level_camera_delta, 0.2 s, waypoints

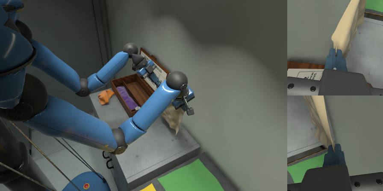R 187 573 593, 31 89 34, 83 -42 36, 2. L 77 575 780, 64 74 -23, -67 39 -63, 2. Base. Camera 880, 0 65 76, 100 0 0

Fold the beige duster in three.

R505521499499500500503 L504519499500500500499 B500500500
